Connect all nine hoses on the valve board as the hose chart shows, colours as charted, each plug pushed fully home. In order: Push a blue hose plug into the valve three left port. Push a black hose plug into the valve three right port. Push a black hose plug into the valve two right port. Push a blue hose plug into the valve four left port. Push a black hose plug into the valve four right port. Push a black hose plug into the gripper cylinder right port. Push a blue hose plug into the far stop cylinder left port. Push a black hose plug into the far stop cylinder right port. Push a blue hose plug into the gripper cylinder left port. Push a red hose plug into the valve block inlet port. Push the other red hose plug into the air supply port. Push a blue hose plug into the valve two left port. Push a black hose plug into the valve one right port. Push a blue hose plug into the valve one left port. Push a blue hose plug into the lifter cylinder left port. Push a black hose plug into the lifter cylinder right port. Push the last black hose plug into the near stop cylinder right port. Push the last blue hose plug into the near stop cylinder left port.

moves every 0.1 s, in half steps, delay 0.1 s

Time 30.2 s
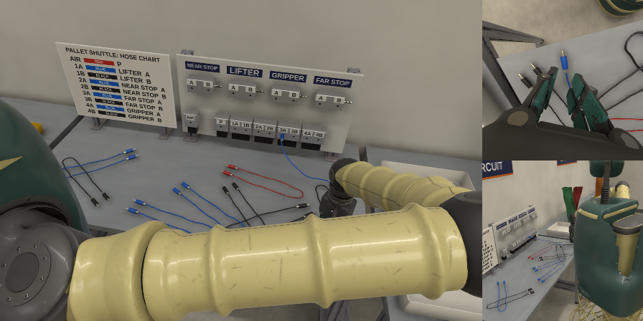C540 R570700413500600500434500575029e570575313

R510498502499578501500e500498506
R510498502499578501500e498492507
R510500502500578500500e498492507
R510500502500578500500e498492504
R508498500501578501500e498494504
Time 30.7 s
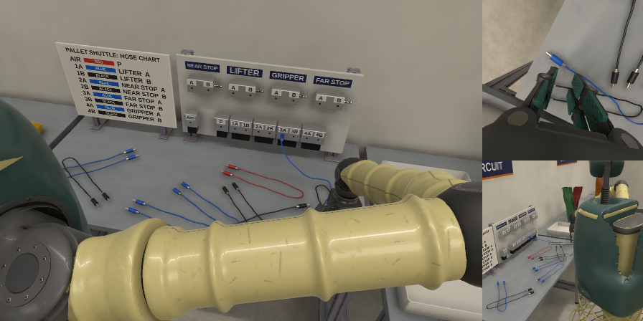C540 R573700413499600500503500600029e569574314

R508498500501578501500
R510500502499578501500
R511498503499578501500e497488508
R510498502500578500500e497490506
R508498500501578501500e497490506
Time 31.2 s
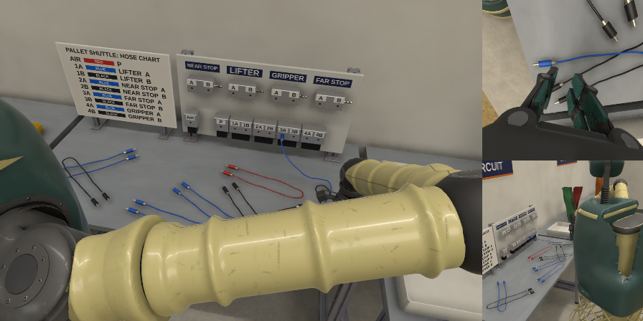C540 R576700413499600501570500571029e569571316

R510498502501578501500
R510500502500578500500e497488511
R508500503500578500500e495486513
R508500500500578500500e495488515
R510498502500578500500
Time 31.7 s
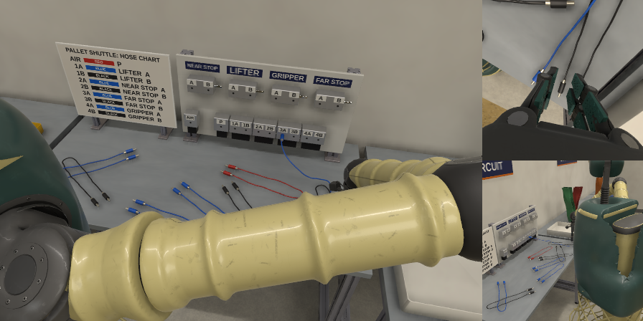C540 R578701414500600503600500504029e567567319

R510498502500578500500
R508498503500578500500e492480521
R510498502500578500500e492482518
R510498502501578501500e491478522
R508500500500578500500e490478525
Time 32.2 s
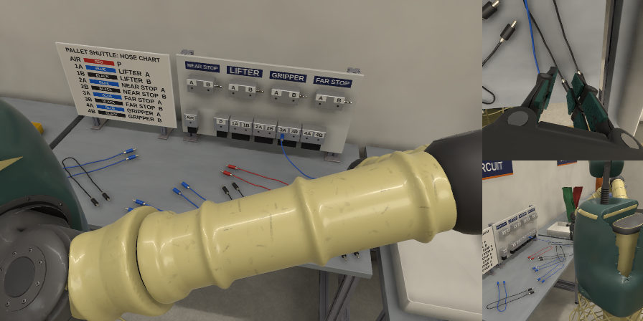C540 R582700414502600503576500435029e565561325

R510500502500578500500
R510498502500578500500
R510498502500578500500e486476535
R510498502499578499500e486480535
R508498500499578499500e484480536
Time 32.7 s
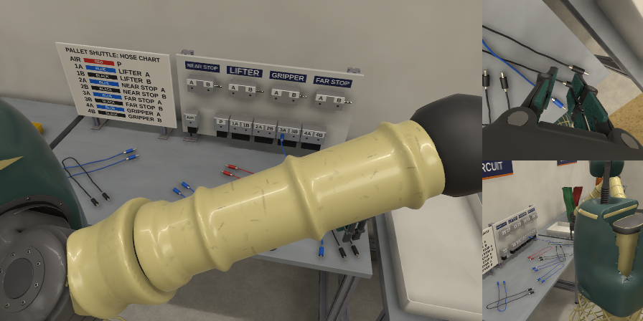C540 R585700414503600501511500401029e562556334

R508498500500578500500
R510498502500578500500
R510498502499578499500e483482540
R510500502499578499500e484486536
R508500500500578500500e484488539
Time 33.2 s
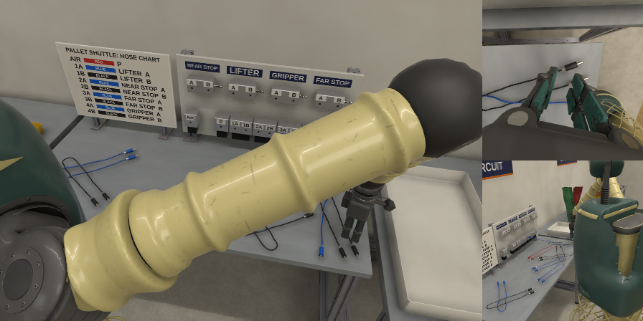C540 R588700415504600498440500420029e557551344

R508500500500578500500
R510502502499576501500e484492539
R507508502497566500500e489502532
R506514500499546499500e493506525
R504512499500526500500e496506517
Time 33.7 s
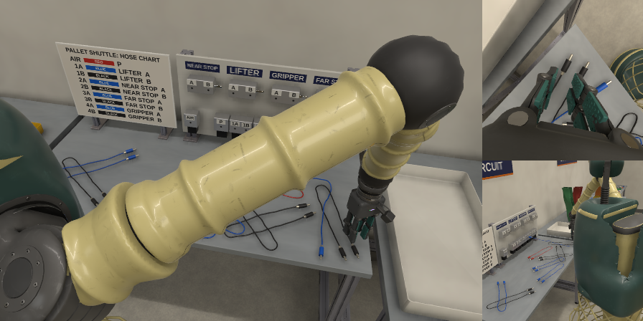C540 R590702415501600495403500476029e554550354

R500504500500510500500e498502507
hold
hold
R500500500500500500500
R500500500
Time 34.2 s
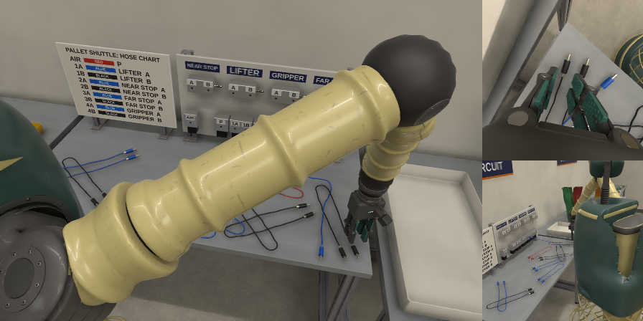C540 R590703415501600495401500484029e553550355

hold
hold
R497510500
R497524500
R500536500500502500500
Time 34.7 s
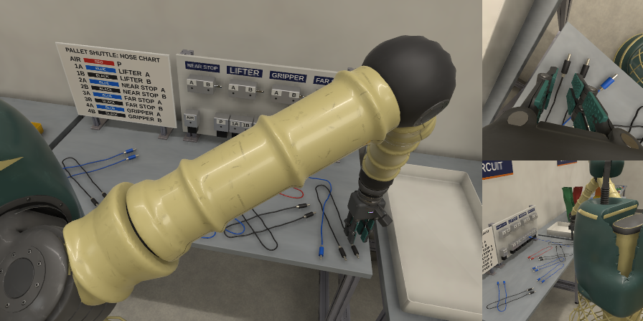C540 R590705415501600495401500484029e554552356

R501538501
R500534500
R499522501
R497512500
hold
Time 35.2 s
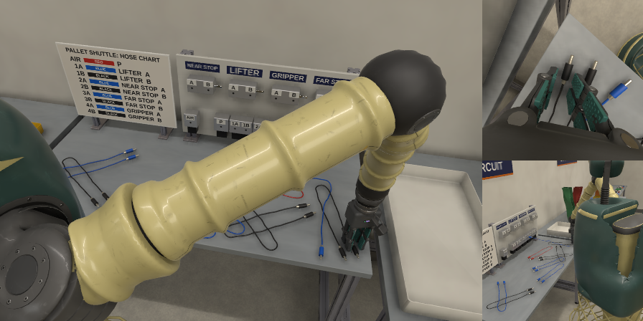C540 R591713415501600495401500485029e555557359

hold
hold
hold
R499500499500500500490
R499500499500500500490
R500500500500500500476
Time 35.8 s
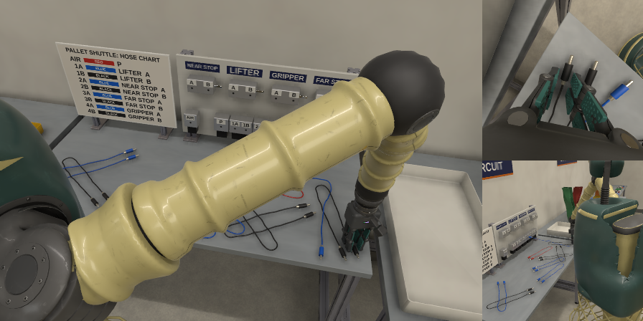C540 R590713415501600495401500485019e555557359

hold
hold
hold
R499490501e502494493
R499472501e498482486
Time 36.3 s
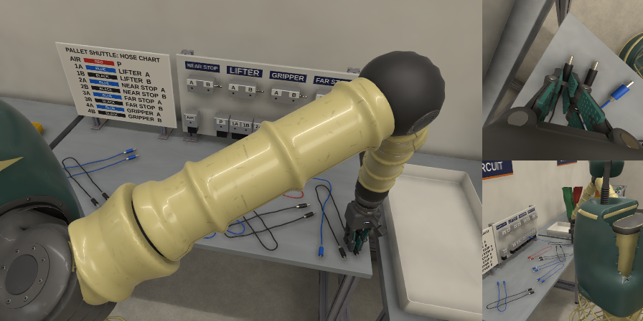C540 R591713415501600495401500485013e555556359

R492452500500490497500e488462484
R480440499500474494500e479446484
R469444501502456490500e474440489
R459466500505440487500e473448497
R453482499508432485500e473454500
